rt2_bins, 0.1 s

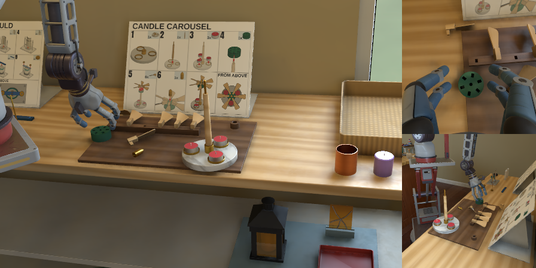R 519 330 63, 38 33 -86, 66 -75 0, 73, tips 18 -44 147, 18 45 146, -18 45 147, -18 -45 147. Base. Camera 59 -1078 731, 44 77 -45, 85 -52 -7

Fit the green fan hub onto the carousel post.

0 128 128 122 128 128 128 127 128 131 128 128 123 128 128 123 128 128 132 128 128 128 128
